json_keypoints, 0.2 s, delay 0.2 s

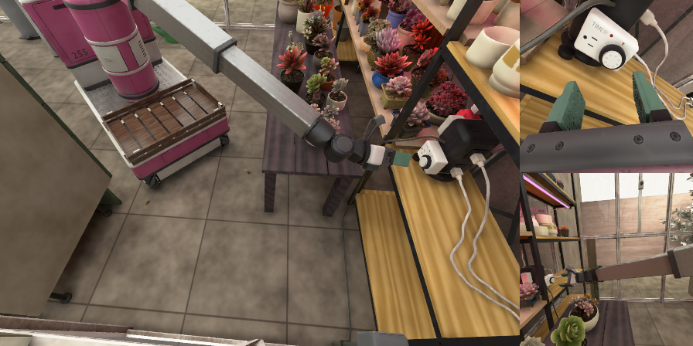R 1190 378 65, 70 70 -16, 58 -42 69, 60. Camera 1264 -219 623, -44 36 -82, 64 77 -1
{"arm": {"points": [1106.2, 294.2, 84.0, 1166.3, 395.4, 37.6, 1212.9, 361.5, 93.2]}}

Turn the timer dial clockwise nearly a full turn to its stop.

{"arm": {"points": [1120.1, 307.0, 76.3, 1182.1, 409.8, 36.5, 1226.3, 373.8, 92.6]}}
